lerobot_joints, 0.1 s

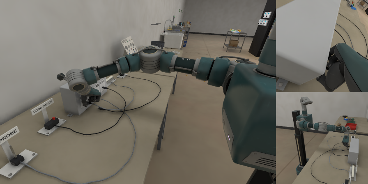R joints 93 13 -109 54 71 -97 137, 694 -152 44, 16 -1 -99, -6 -100 0, 0, tips 18 37 105, 19 57 107, 7 45 62, -10 42 56, -22 42 51. Torso joints 645. Base. Camera 258 411 478, 26 -85 -46, -95 -31 3
{"j1.pos": 92.7, "j2.pos": 13.2, "j3.pos": -109.1, "j4.pos": 54.1, "j5.pos": 70.6, "j6.pos": -97.0, "j7.pos": 137.5, "grip.pos": 0, "thumb_x.pos": 17.5, "thumb_y.pos": 36.8, "thumb_z.pos": 104.9, "index_x.pos": 18.5, "index_y.pos": 56.9, "index_z.pos": 107.2, "middle_x.pos": 6.8, "middle_y.pos": 44.8, "middle_z.pos": 62.5, "ring_x.pos": -10.1, "ring_y.pos": 42.3, "ring_z.pos": 56.1, "little_x.pos": -22.0, "little_y.pos": 42.3, "little_z.pos": 50.9, "t1.pos": 644.7, "forward.pos": 0.0, "left.pos": 0.0, "turn_left.pos": 0.0}

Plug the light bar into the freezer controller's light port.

{"j1.pos": 92.6, "j2.pos": 12.9, "j3.pos": -109.0, "j4.pos": 53.4, "j5.pos": 70.5, "j6.pos": -96.7, "j7.pos": 137.1, "grip.pos": 0, "thumb_x.pos": 21.5, "thumb_y.pos": 62.6, "thumb_z.pos": 86.0, "index_x.pos": 25.7, "index_y.pos": 30.8, "index_z.pos": 85.3, "middle_x.pos": 6.8, "middle_y.pos": 44.3, "middle_z.pos": 63.1, "ring_x.pos": -10.6, "ring_y.pos": 41.7, "ring_z.pos": 56.7, "little_x.pos": -21.6, "little_y.pos": 42.3, "little_z.pos": 50.8, "t1.pos": 644.7, "forward.pos": 0.0, "left.pos": 0.0, "turn_left.pos": 0.0}
